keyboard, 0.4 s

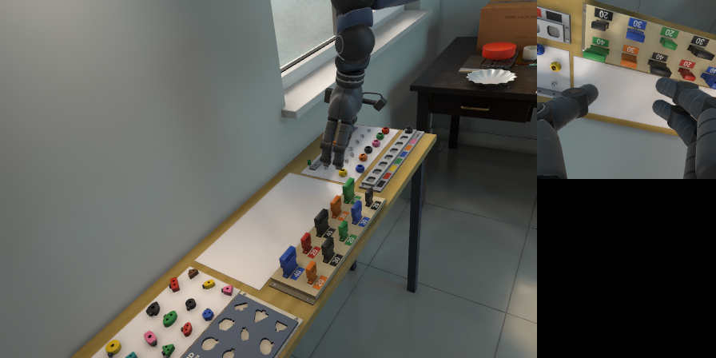R 99 475 851, -16 98 12, -43 3 -90, 70, tips 0 -47 177, 15 45 178, -15 45 178. Base. Camera 691, -8 53 85, 99 16 0

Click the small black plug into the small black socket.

esc
